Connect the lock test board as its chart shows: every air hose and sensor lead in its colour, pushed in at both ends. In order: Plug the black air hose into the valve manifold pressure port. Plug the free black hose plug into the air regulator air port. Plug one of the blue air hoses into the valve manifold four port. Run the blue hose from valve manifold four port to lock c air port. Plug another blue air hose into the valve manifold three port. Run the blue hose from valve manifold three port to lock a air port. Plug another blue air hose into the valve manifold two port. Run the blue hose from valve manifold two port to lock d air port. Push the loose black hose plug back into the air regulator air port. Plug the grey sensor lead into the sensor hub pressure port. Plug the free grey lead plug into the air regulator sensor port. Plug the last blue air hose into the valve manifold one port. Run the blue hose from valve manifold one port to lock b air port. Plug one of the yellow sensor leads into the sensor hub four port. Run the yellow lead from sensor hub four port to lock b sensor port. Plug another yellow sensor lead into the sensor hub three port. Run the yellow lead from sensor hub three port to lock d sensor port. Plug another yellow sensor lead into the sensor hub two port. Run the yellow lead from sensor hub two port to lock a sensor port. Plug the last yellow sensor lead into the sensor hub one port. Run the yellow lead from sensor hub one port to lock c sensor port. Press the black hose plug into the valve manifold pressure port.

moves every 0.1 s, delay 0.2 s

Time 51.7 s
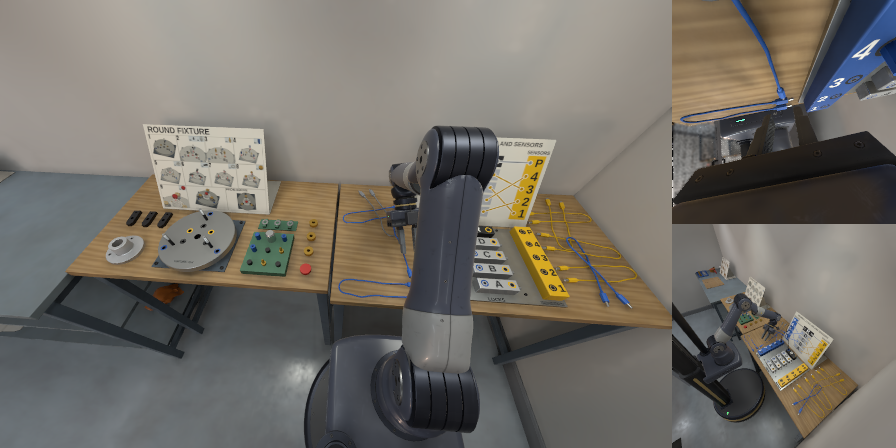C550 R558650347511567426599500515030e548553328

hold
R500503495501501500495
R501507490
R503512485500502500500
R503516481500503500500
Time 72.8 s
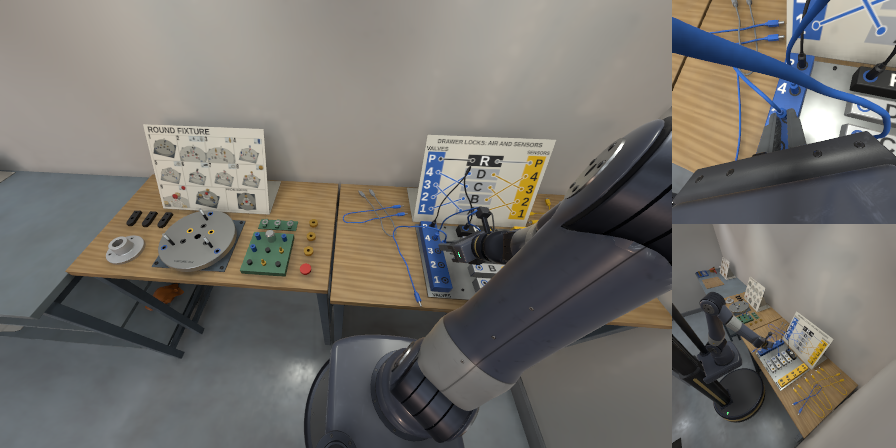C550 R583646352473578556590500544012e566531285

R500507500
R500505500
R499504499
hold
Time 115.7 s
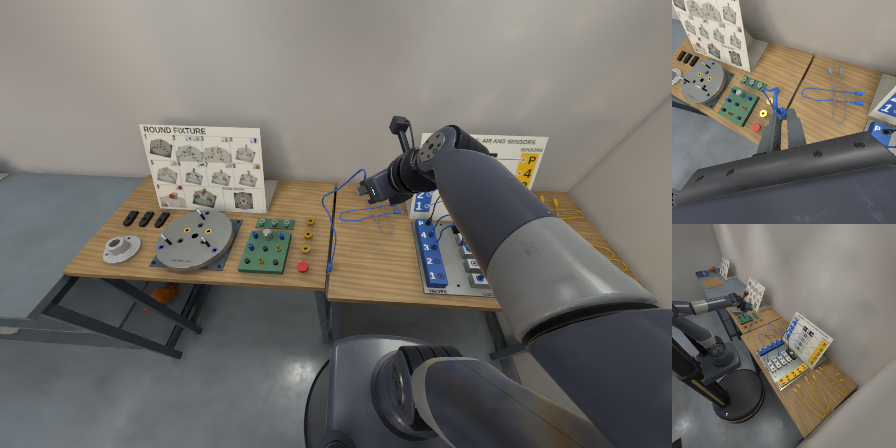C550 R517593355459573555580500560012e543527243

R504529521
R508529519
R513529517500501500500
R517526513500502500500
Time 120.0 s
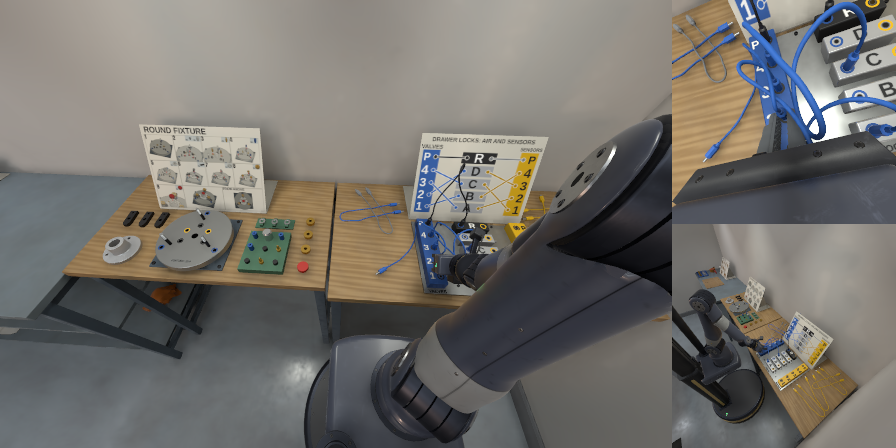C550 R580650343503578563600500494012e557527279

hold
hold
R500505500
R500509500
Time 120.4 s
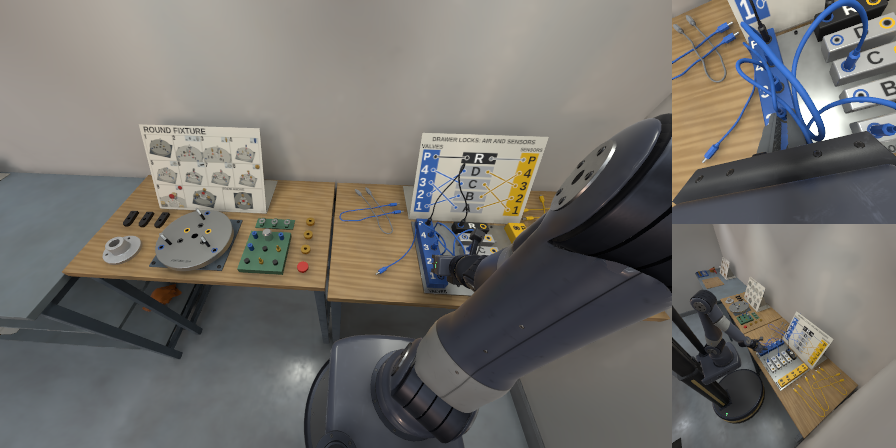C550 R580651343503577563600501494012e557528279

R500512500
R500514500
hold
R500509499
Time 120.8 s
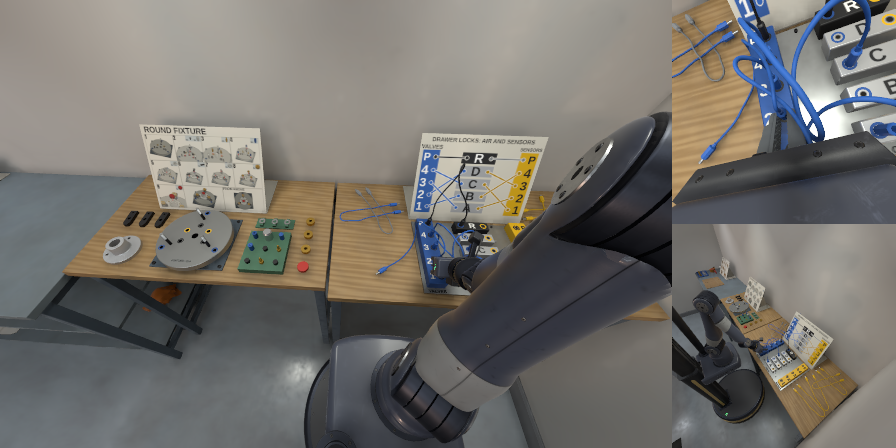C550 R580653343503576565600501494012e560529283

R500506499
R500502499
hold
R500501499
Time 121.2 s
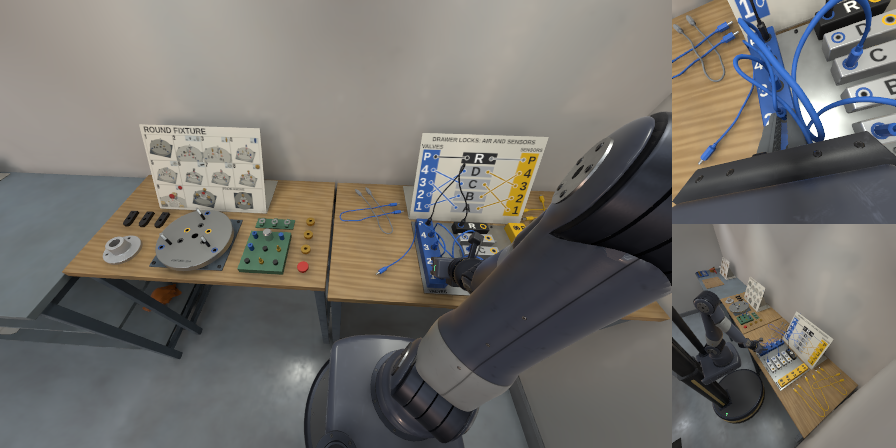C550 R580652343503577564600501494012e559528282

hold
hold
R500501499499500500510
R500501499499500500508
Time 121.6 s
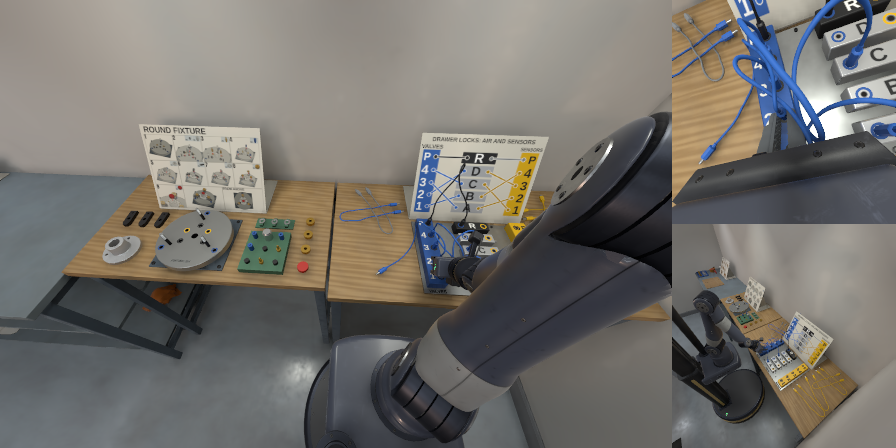C550 R580653343503577564600501494012e559528282

hold
hold
hold
R500495498
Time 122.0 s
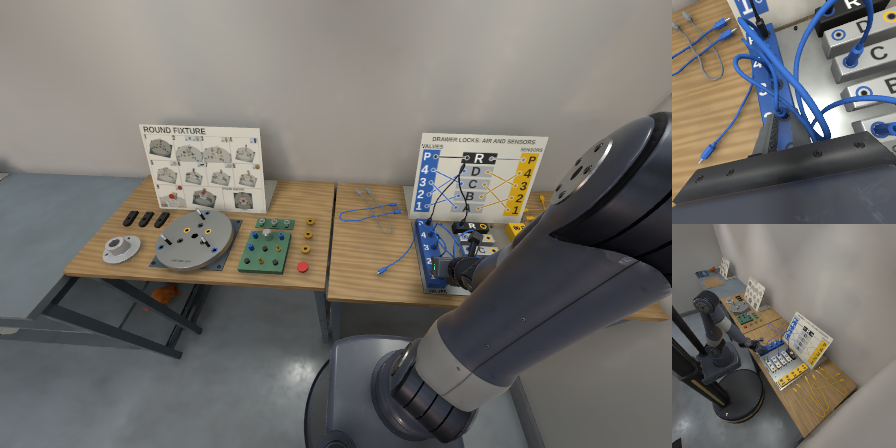C550 R580653343503578563600501494020e559528282

R500487496
R499477493
R498469492500500501500
R497465495500500503500
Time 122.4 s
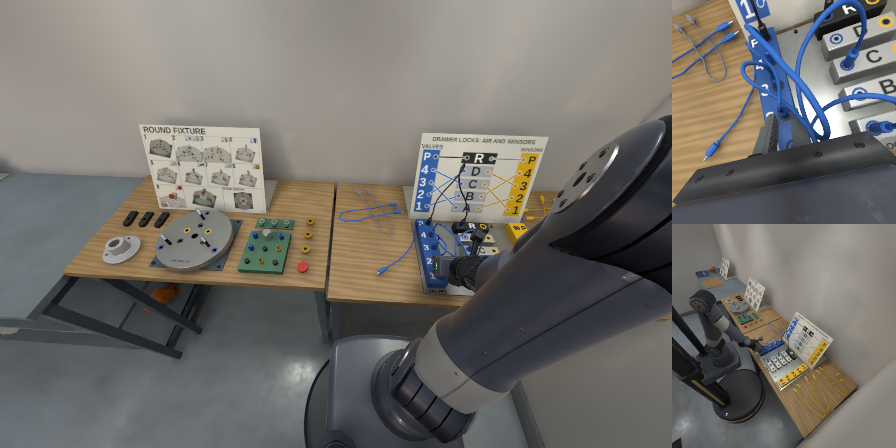C550 R579647341503578563600501494020e553526274

R495462501500500506500
R492461508499500509500
R489460513499500512510
R485458516498500515500
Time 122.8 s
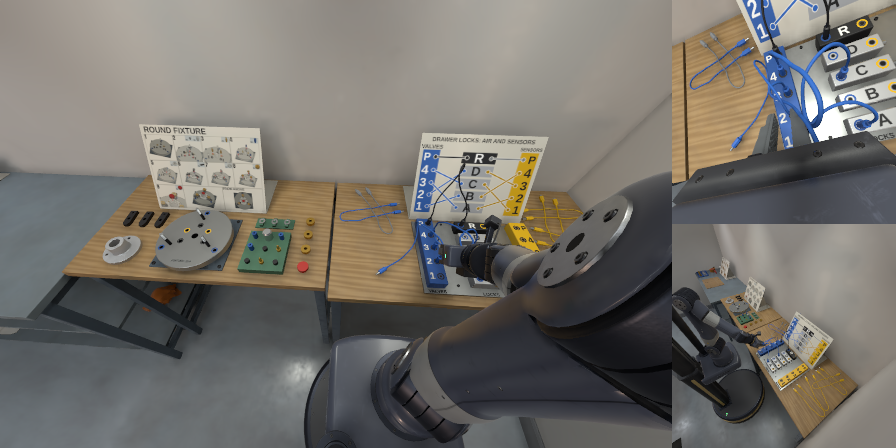C550 R577631342496578563599510494020e541525260

R482455518495500518500
R478456519492500520500
R474460518489500522500
R472468515485501524500
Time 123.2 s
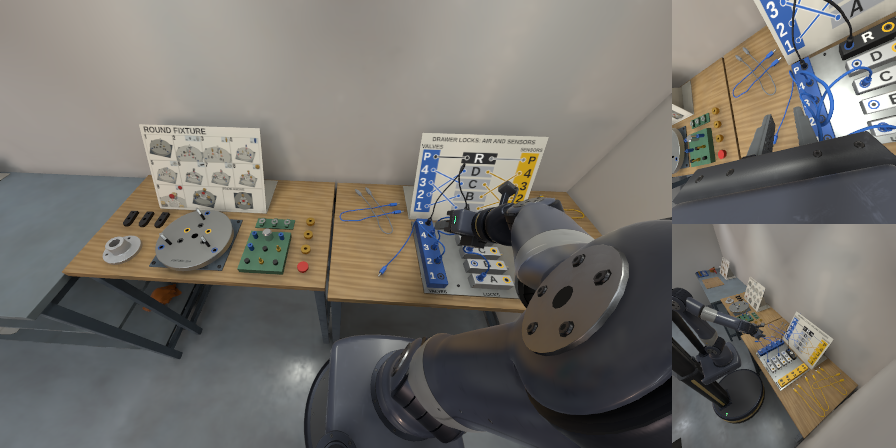C550 R569612349476579556594534493030e538525256

R472477513481502524500
R473486509478501522500
R475494504476501519500
R478501500474502516500
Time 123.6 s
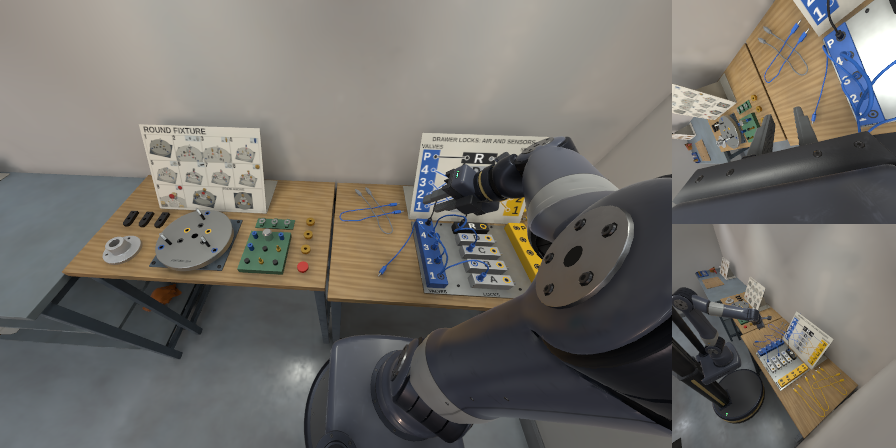C550 R557601353451580534578558477030e545525265

R482507497473502512500
R486515495472502509500
R489520494473502506500
R493526493475502503500
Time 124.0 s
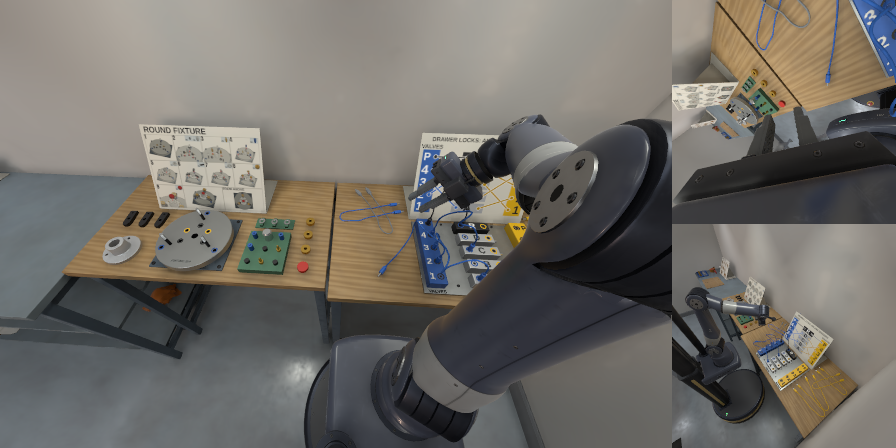C550 R548605352436577499566554448030e551527279

R495531493478502500500
R497535494480502499500
R498536494482501498500
R499537494484501497500
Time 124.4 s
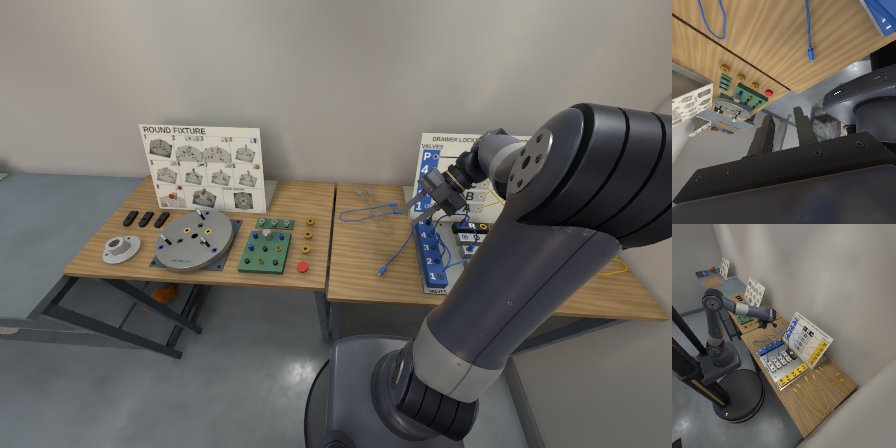C550 R546617350436574478564536432030e556532294

R500538495485501496500
R501539496486501496500
R501538497488501496500
R501535496490501496500
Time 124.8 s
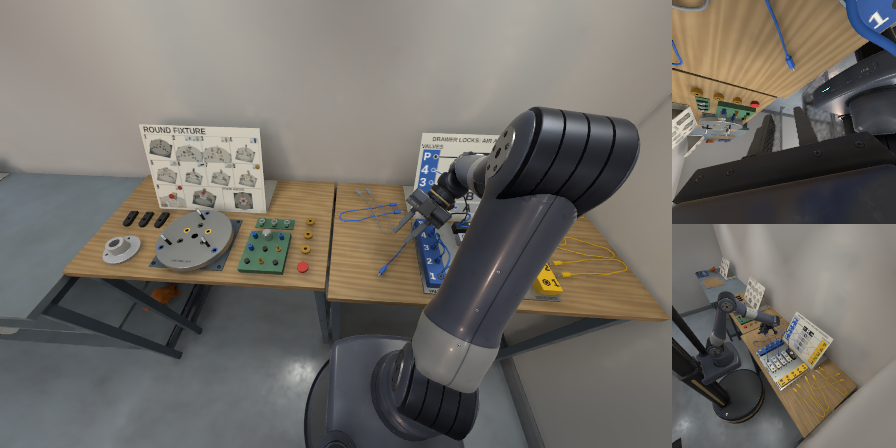C550 R546634348439570462564515425030e560539308

R501531496492501496500
R501523497494500497500
R501515498496500498500
hold
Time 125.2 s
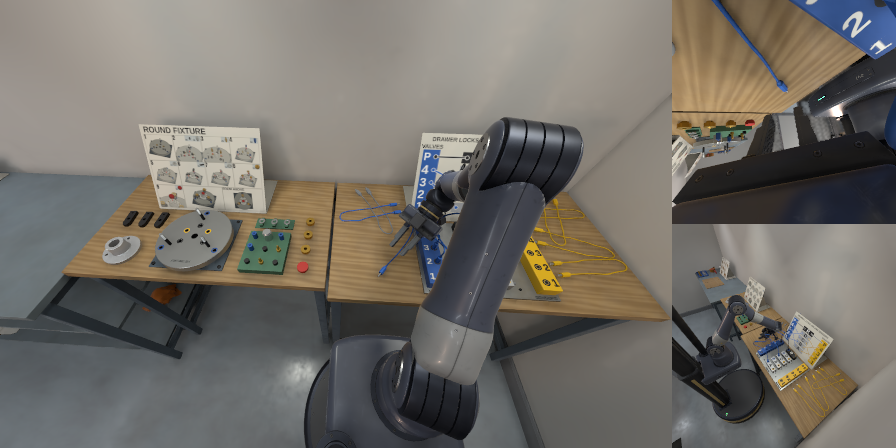C550 R546648346442567453564502423030e562547318

R500501500
hold
hold
hold
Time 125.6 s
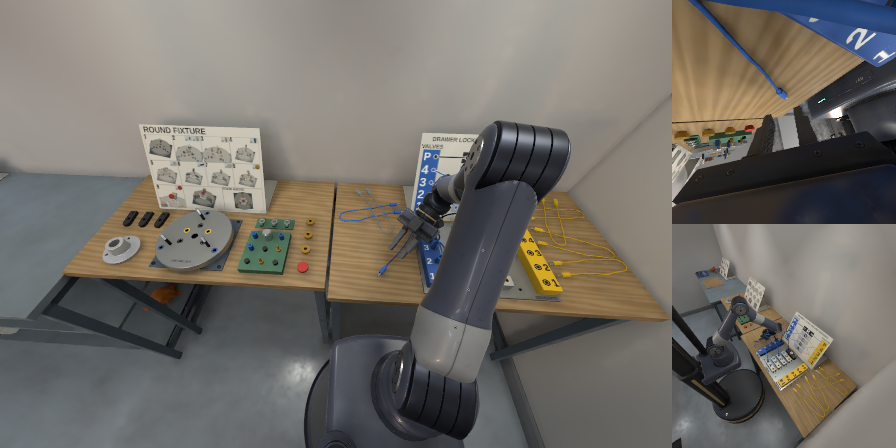C550 R546649346443567452564500423030e562548319

hold
hold
R501500498
hold
R500499499
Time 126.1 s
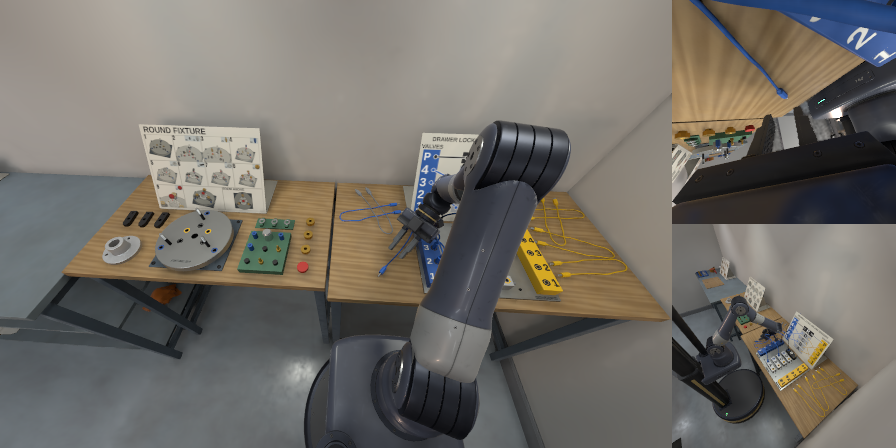C550 R546649346443567453564500423030e562548319

hold
hold
R497503497500498500497
R494507494500496500497
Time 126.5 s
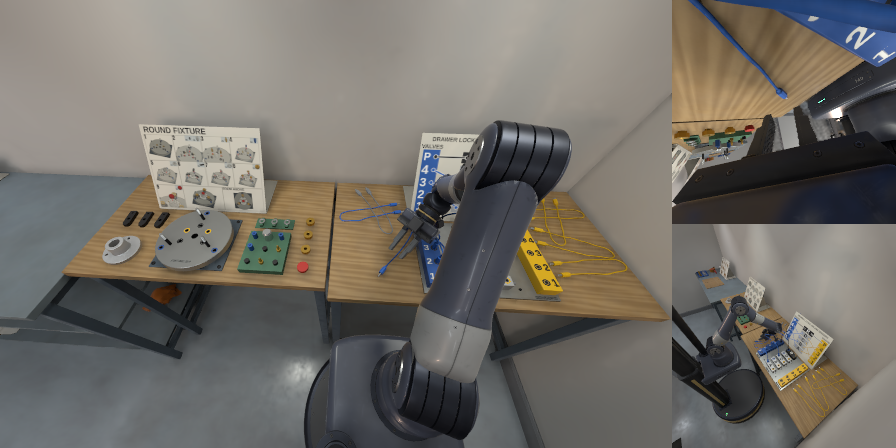C550 R546649346443567452564500423029e562548319

R489512491500492500500
R485515488500489500500
R485516488500490500500
R488516490500492500500
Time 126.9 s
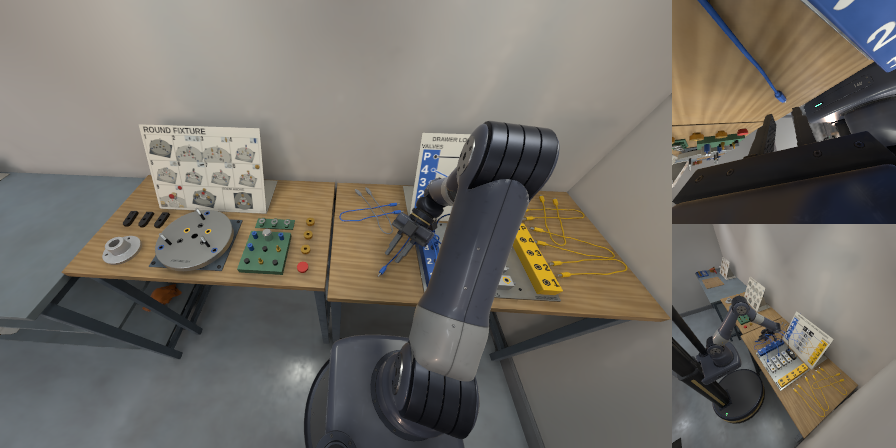C550 R542654343449567447572500431027e559549322

R492515493
R495514495500498501500
R498510496
R499506498500500500500
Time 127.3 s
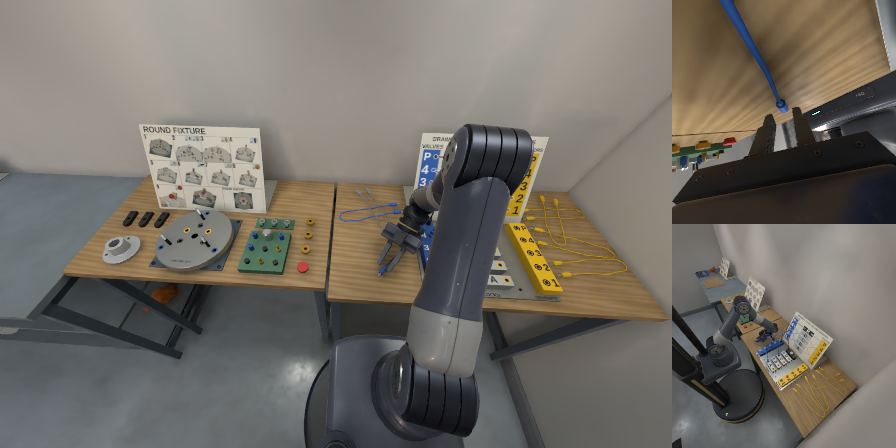C550 R538661340453567443577500437027e557552326

hold
hold
R501500499500500500473
hold
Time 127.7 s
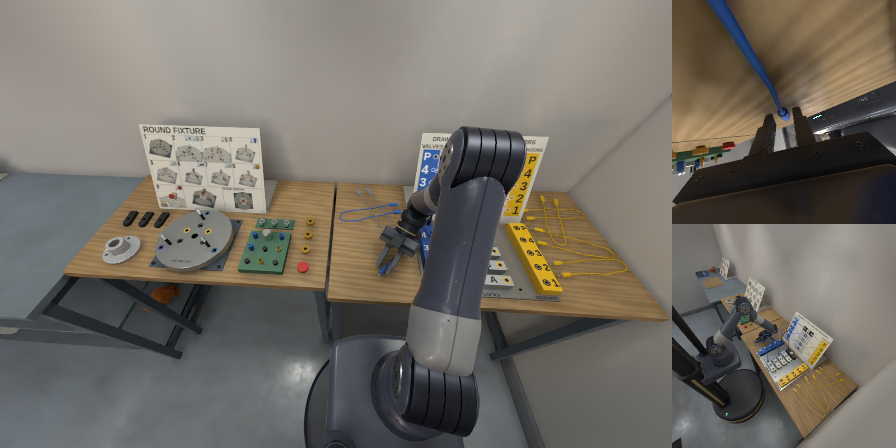C550 R537663339453567442577500437027e557553326

R500499499
hold
hold
hold
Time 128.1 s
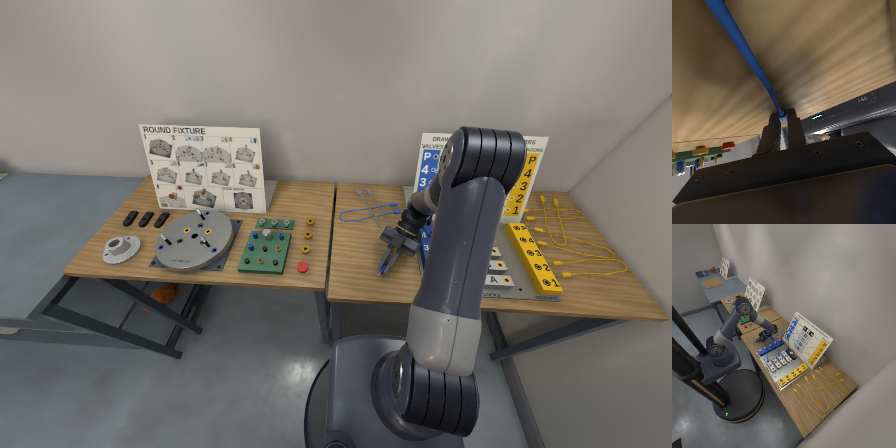C550 R537663339453567442577500437012e557553326

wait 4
R500496499
R500491499
R501482500501499499500
R502474500501498499500
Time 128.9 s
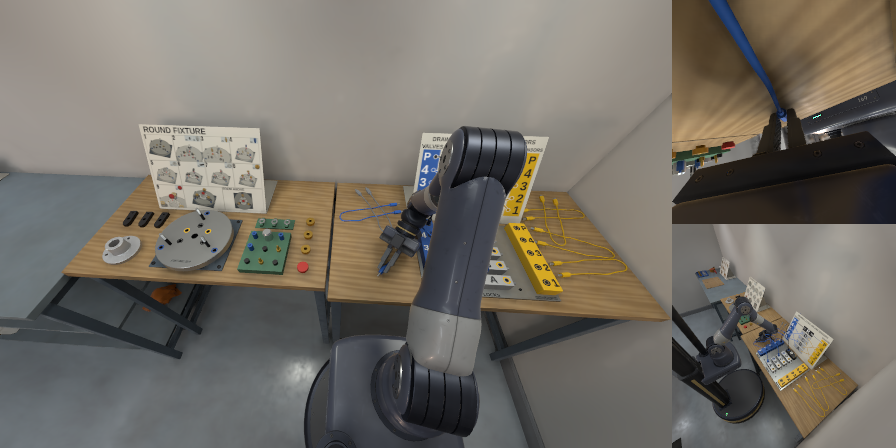C550 R537661339453567442577500437012e556552325

R503467500502497498500
R504463500503495498500
R505460501504493497500
R506459502505491497500
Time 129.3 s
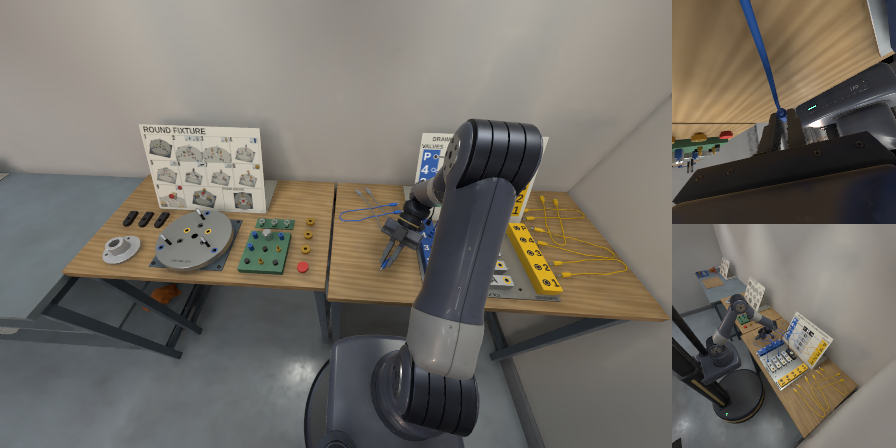C550 R538650340457569443580500439012e554544317

R508458502506490496500
R509456502507489496500
R512454504508488496500
R515454505509486495500
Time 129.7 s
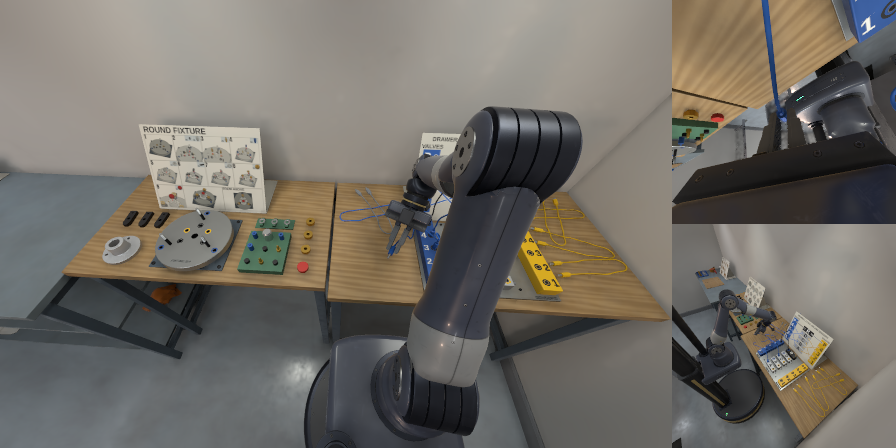C550 R541632341468576444587500451012e550535304

R520453507512483495500
R524456508514480495500
R529461510516478496500
R534468512518476497500
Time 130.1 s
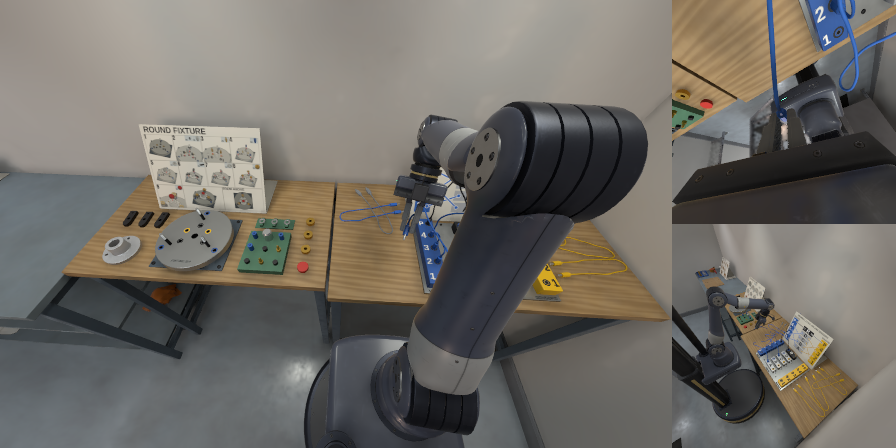C550 R550609344489588455597500476012e547530291

R538477513520474499500
R540484514521473500500
R541491514520474502500
R539497514519475504500
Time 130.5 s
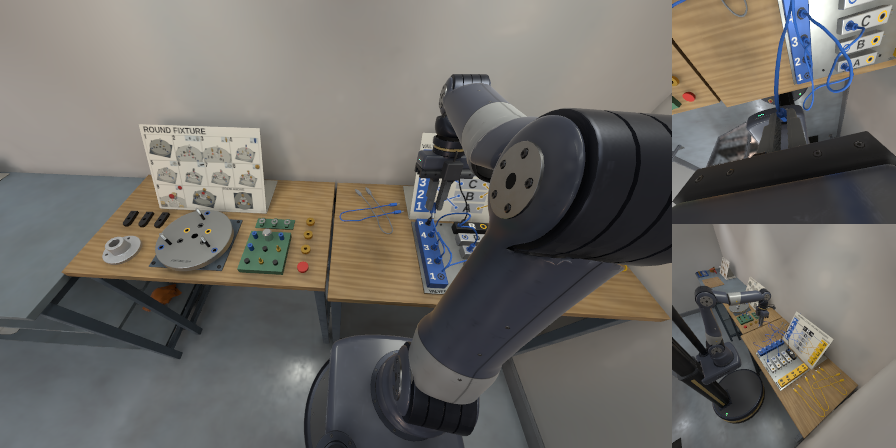C550 R564599349501597478599501510012e547526279

R538501513518475506500
R537503513517476507500
R534505512515478508500
R533507512514478509500
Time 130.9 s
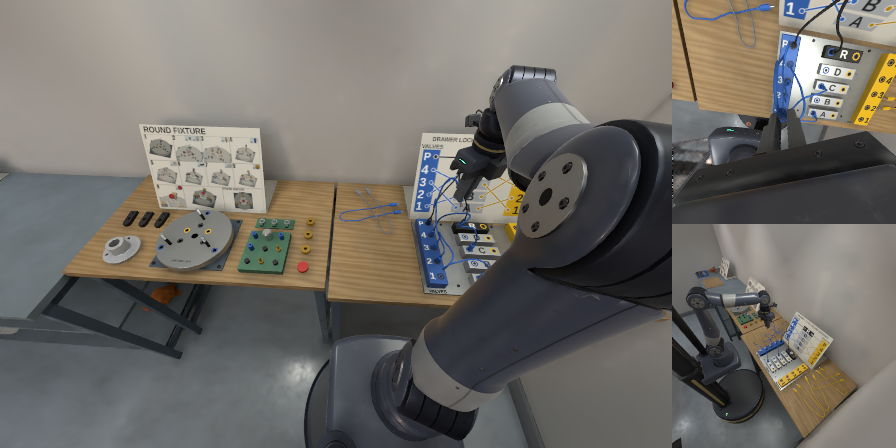C550 R581598356497600506589500546012e550526276

R530510511512479510500
R526511509511481510500
R523511508510483510500
R520511507508484510500
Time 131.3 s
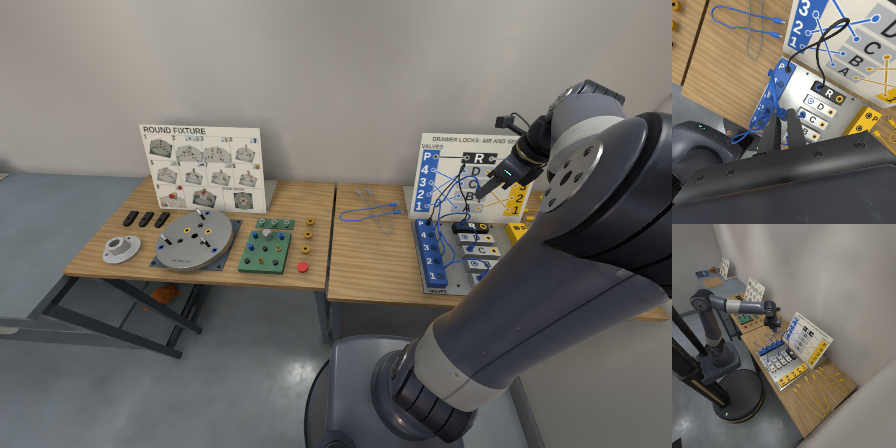C550 R594601361478595521570500572012e559529283

R516510506506485509500
R514510505506486509500
R513510504505487509500
R512510504504488509500
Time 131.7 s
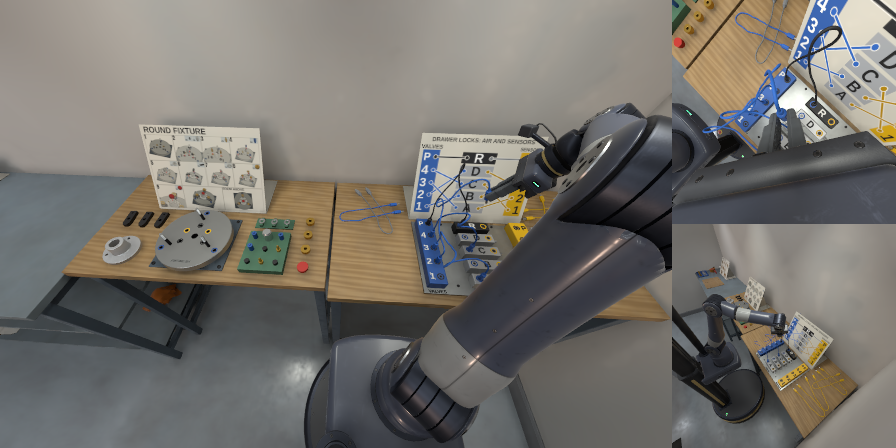C550 R602606364459588524550500586012e572535291

R510509504504488509500
R509510503503489508500
R507516502502490507500
R505525501502492506500
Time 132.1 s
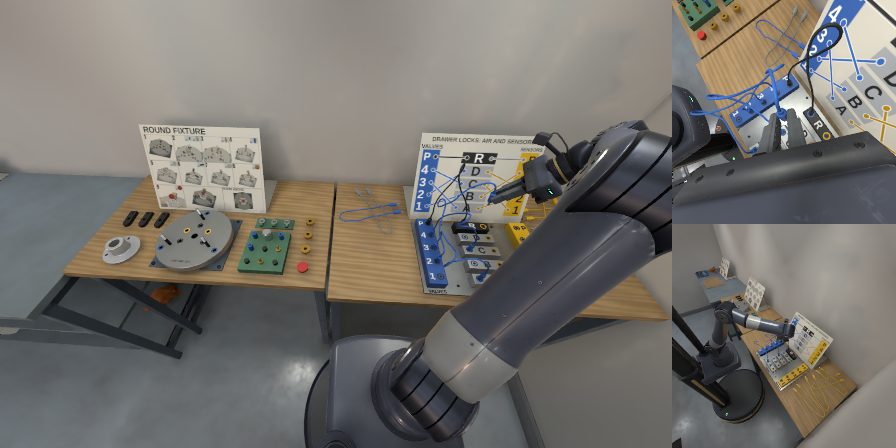C550 R608610366443580520533500594012e583543298

R503537500501495504500
R501545500
R500546500
R499542499500500500500
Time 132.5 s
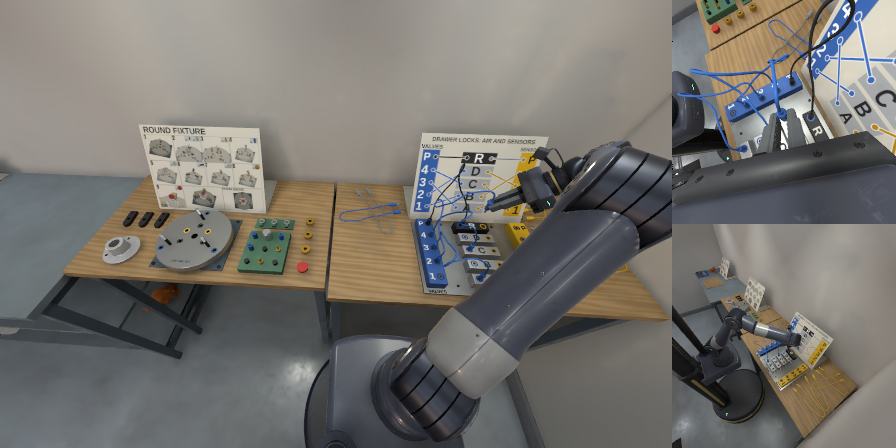C550 R610626367435574515523500597012e590551304

R499534499
R499527499
R499517500
R499510500
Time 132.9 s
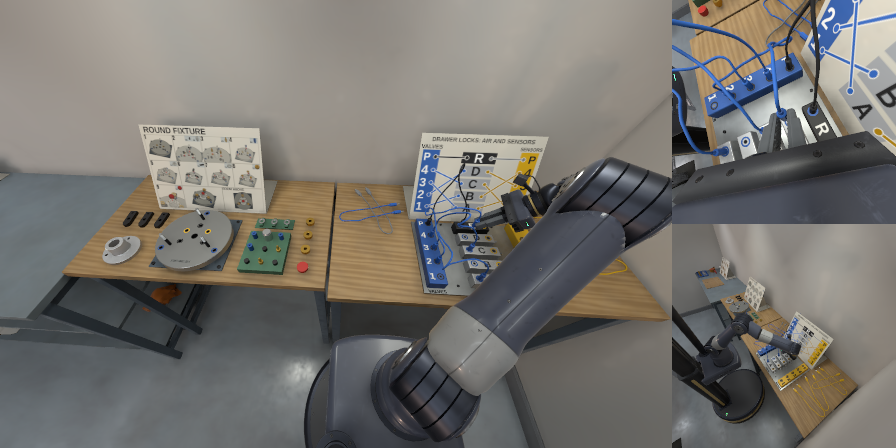C550 R610642367435574515523500597012e594556308

R500504499
R500501499
hold
hold
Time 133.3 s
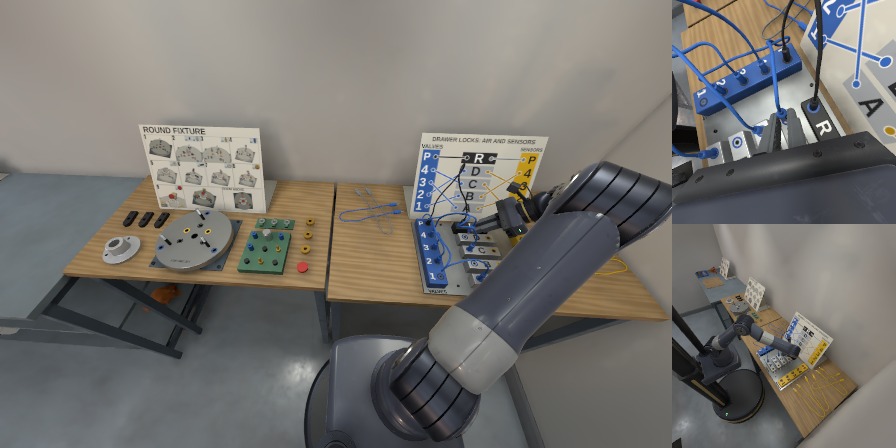C550 R610645367435574515523500597012e595557308

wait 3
R499499499
hold
hold
R499501499501500500500
R498504499
R498506499500500501500
R498507499
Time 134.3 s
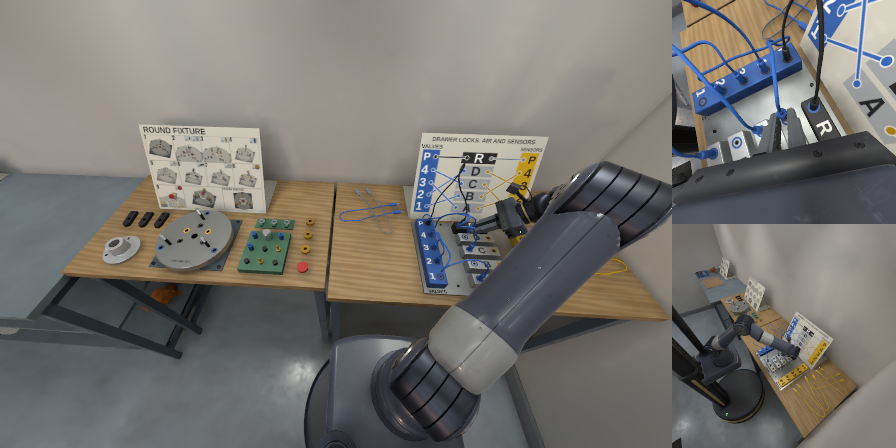C550 R609646367435574516523500597012e595557308

R499507499
R500507499501500500500
R500505499
R500503499
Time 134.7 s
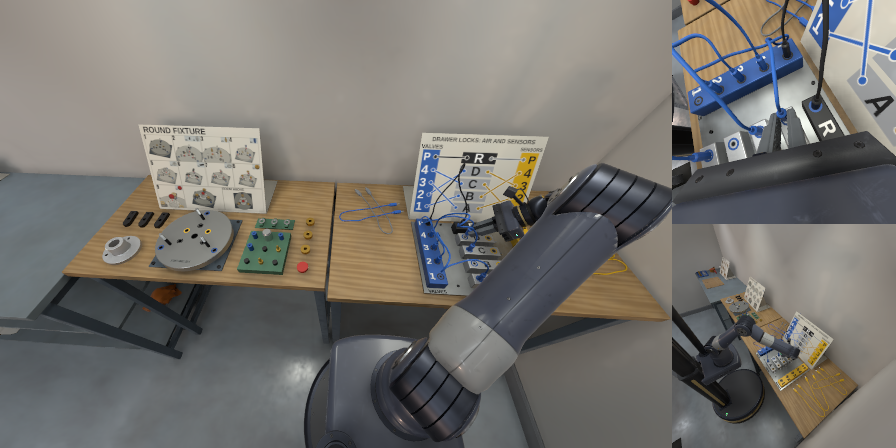C550 R609649367434574516523500597012e596559309

R500503499
hold
hold
R500505499
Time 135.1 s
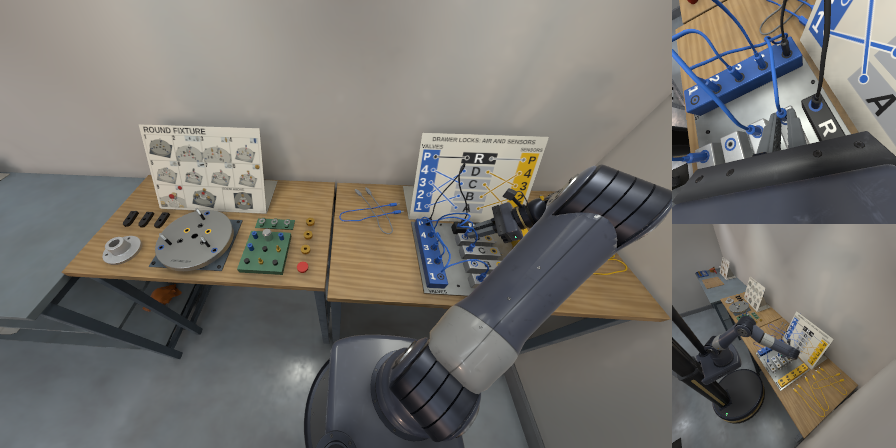C550 R609650367434573517523499597012e596559309

R500509499
R500512499
R499512499
R499512499
R499507499
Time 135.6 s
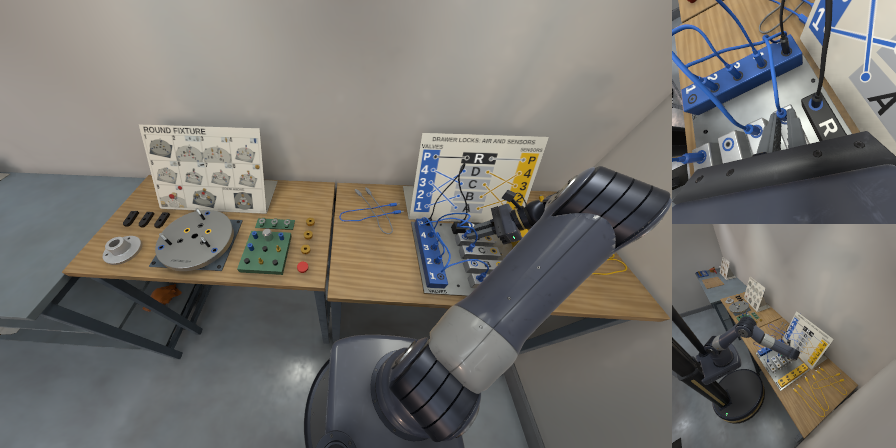C550 R609652367433573517523499597012e597561310

R500504499
R499500499
hold
hold
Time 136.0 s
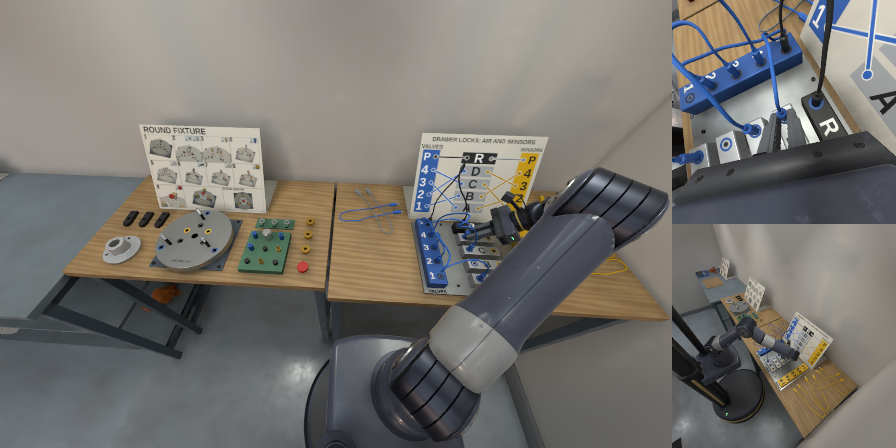C550 R609652367434573517524499597012e597561310

R500499499499499500510
R500499499499499500508
R500499499500500499500
R499499500
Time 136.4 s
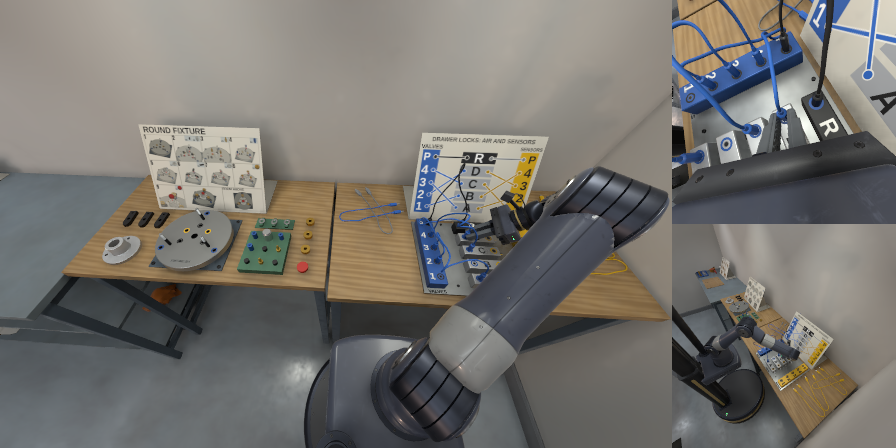C550 R609652367434573515523500597021e597561310

hold
R502495499
R505488498
R507477499500501501500
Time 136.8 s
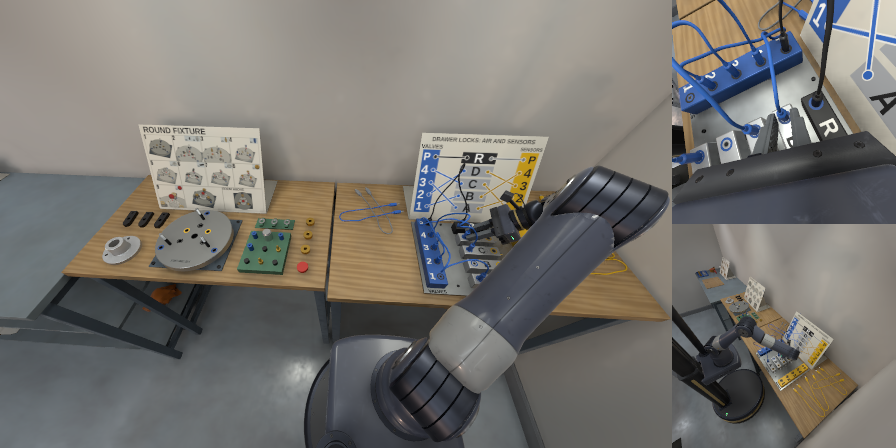C550 R609652367434574516523500597020e596560310

R507468501499503501500
R501461507496507501500
R493458515494512502500
R485457523492516504500
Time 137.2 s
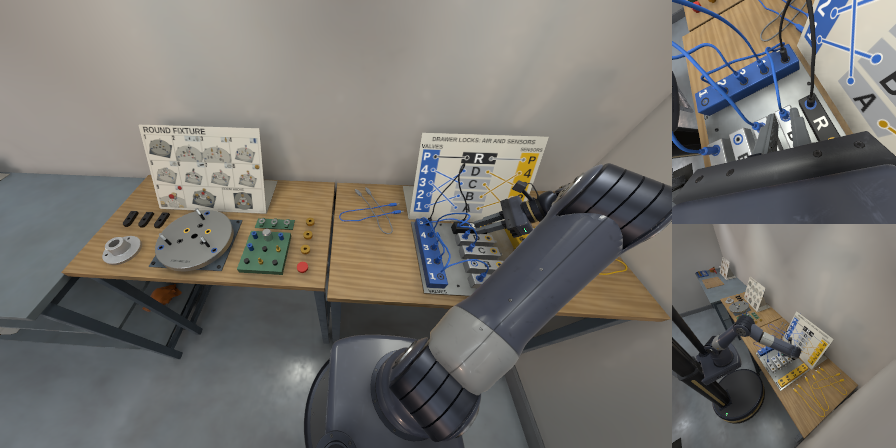C550 R611639368435574517528502596020e594556307

R479457528490520506510
R475459530489523507500
R473461531489524508500
R472466531488524509500
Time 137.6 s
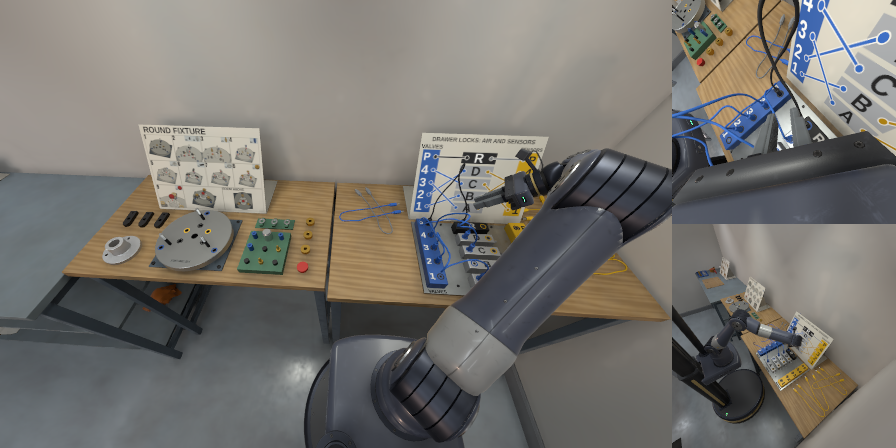C550 R603621379435572525553519582030e586550306

R471469531487525511500
R469473531486527512500
R468477530485528513500
R468482528485528514500
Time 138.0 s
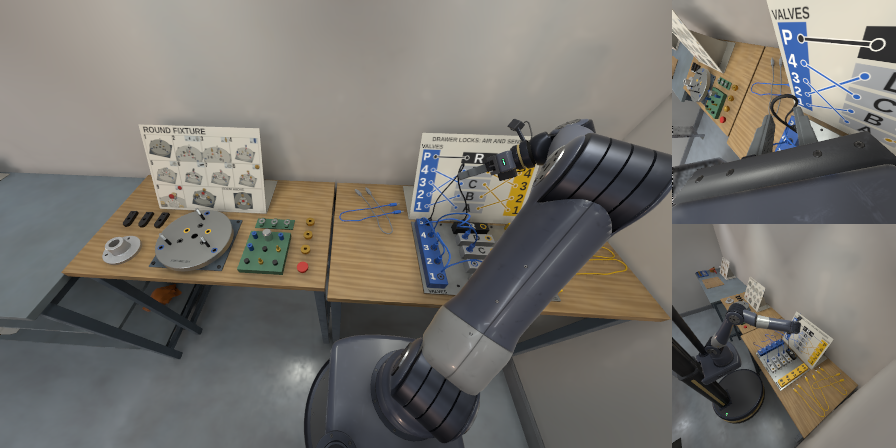C550 R590607393436568535574543551030e578545307

R468486527485529515500
R467486526485529516500
R464484526485529518500
R461483526487528519500
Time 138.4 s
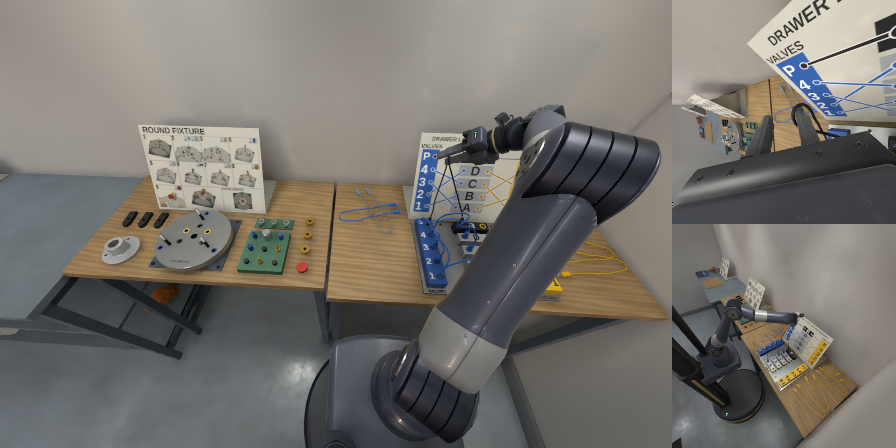C550 R577604404440566544575566503036e570543307

R456482527487528520500
R497499499500500500500 B500500500
R523515485505489491507
hold
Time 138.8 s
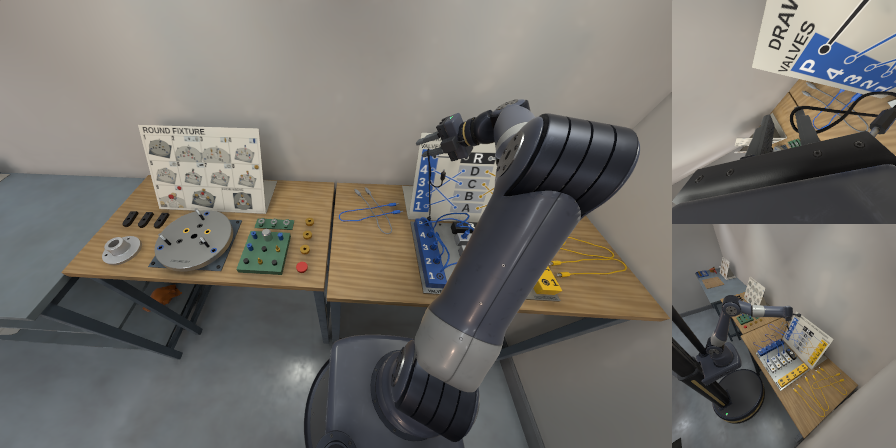C550 R569604410443566549561574472030e568541308

R499500499
hold
hold
hold
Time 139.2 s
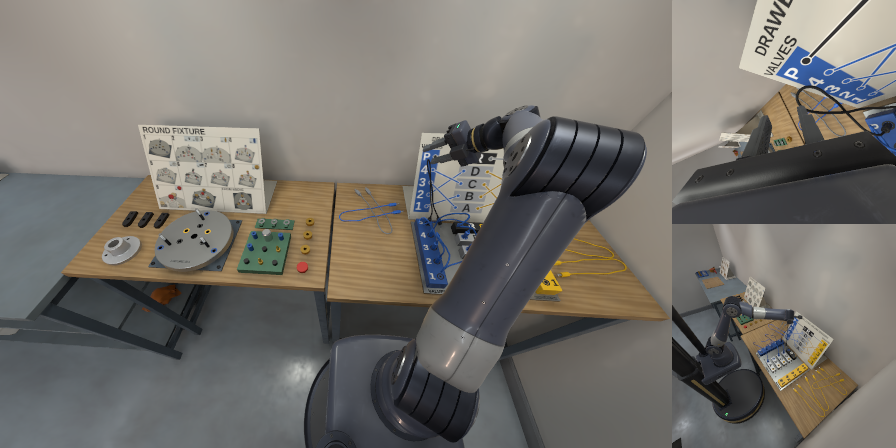C550 R572605408442566548564573477040e568542308

hold
hold
hold
hold
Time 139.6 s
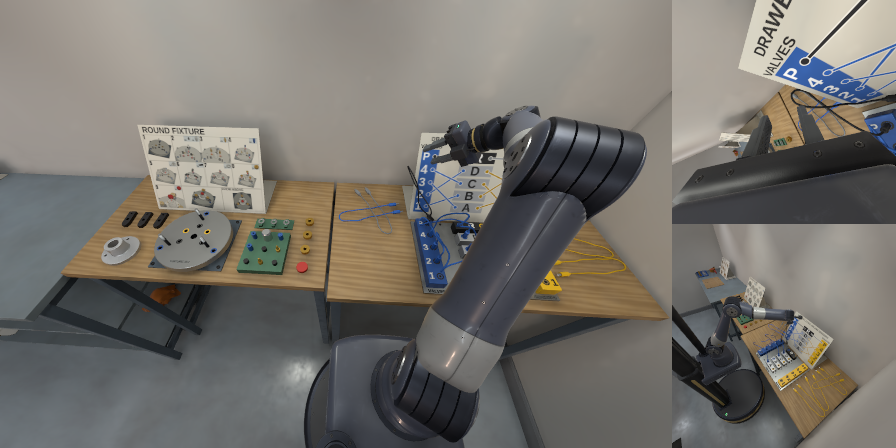C550 R572605408442566548564573477040e568542308

hold
hold
hold
hold
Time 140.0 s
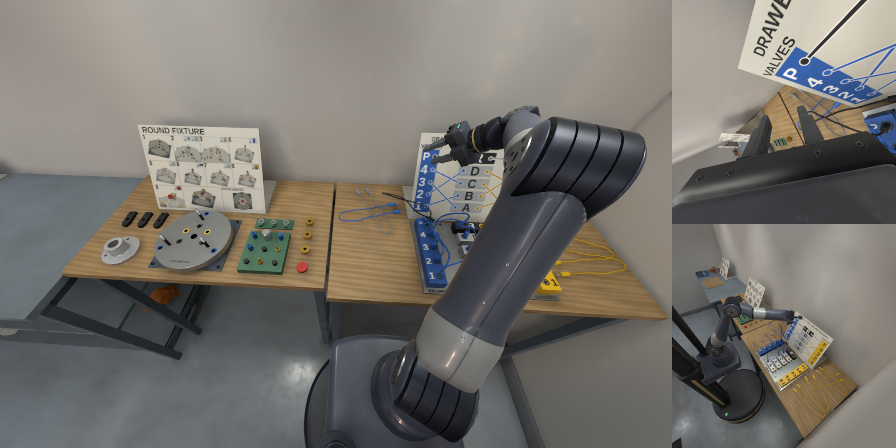C550 R572605408442566548564573477040e568542308

hold
hold
hold
hold
